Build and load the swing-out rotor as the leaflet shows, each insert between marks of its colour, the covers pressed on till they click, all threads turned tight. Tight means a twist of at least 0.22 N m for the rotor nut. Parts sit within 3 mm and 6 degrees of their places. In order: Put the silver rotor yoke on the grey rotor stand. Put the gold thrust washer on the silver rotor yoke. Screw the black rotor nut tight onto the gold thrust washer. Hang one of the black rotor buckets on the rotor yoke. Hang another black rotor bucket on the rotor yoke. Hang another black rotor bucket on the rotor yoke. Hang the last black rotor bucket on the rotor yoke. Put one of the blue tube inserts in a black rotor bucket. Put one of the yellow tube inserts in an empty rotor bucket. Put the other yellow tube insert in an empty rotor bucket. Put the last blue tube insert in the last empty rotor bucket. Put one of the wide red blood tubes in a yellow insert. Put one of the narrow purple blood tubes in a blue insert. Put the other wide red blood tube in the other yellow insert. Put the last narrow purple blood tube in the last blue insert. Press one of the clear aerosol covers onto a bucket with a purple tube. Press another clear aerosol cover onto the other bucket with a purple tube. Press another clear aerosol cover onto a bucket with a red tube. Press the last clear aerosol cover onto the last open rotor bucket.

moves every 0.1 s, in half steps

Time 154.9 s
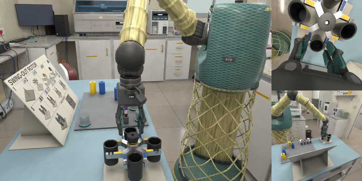C521 R496588394499600500401499485053e513463493

R493448546500504500500
R487452576500506500500
R484464598500508500500
R482480609500510500500e482450584
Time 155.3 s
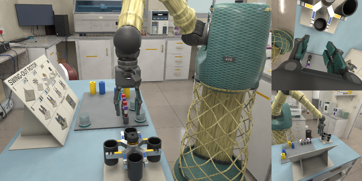C521 R493578412499600499400499490053e512452506

R483492611501510498500
R482498613503510499500
R480498612503510499500
R483498611503510499500
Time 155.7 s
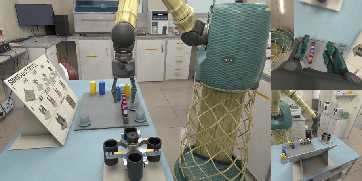C521 R489577432499600499400499497053e509443523

R483498611502510501500
R483498611500510500500e490472583
R482500613501508498500e488478586
R480502612503508499500e494480580
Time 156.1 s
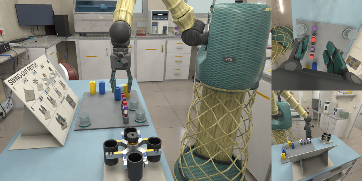C521 R485577460500600499400500505053e507437541

R481502610503510499500
R481504610502510501500
R482508613502510501500
R483512611502510501500
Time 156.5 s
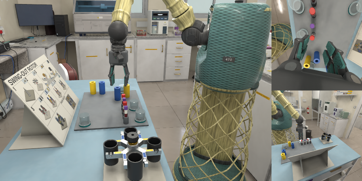C521 R480579484500600499401500512053e507433558

R481516610503510499500e503492567
R481524603503510499500e499498559
R484532595502508501500e497500544
R488534574502506501500
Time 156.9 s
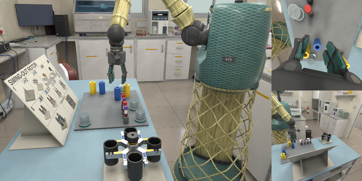C521 R477585505500600499402500519053e507432572

R493532546
R495524521
R498512506502502501500
hold
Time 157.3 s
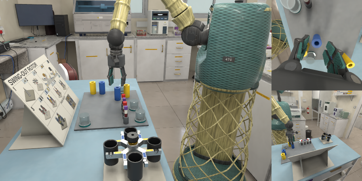C521 R476589509500600500402500520053e505433572

hold
hold
hold
R500508500
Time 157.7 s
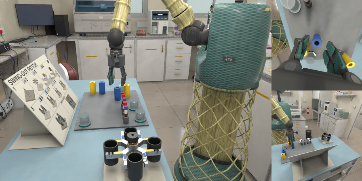C521 R476589509500600500402500520053e505433572

R500518500
R500522500
R500522500
R502518501
